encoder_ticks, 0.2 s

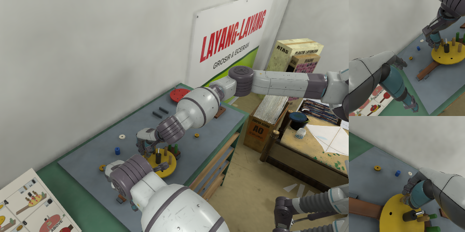R joints 110 -3 -94 69 46 -90 99, 833 220 916, 3 -2 -100, 91 -42 4, 3, tips 20 47 153, 34 70 155, 9 71 154. L joints 96 69 -65 90 88 -59 -8, 783 468 1002, -1 0 -100, -90 44 0, 119, tips 21 14 152, 34 -129 154, 9 -130 155. Torso joints 442. Base. Camera 499 808 1677, 27 -73 -63, -92 -39 7
3298,2019,979,2836,2571,1026,3174,3,20,47,153,34,70,155,9,71,154,3144,2838,1306,3076,3051,1377,1953,119,21,14,152,34,-129,154,9,-130,155,442,0,0,2048

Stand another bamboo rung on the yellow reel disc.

3296,2019,978,2835,2568,1027,3174,0,22,55,150,32,64,152,8,69,153,3144,2838,1306,3075,3051,1377,1953,119,21,14,152,33,-130,154,9,-130,155,442,0,0,2048
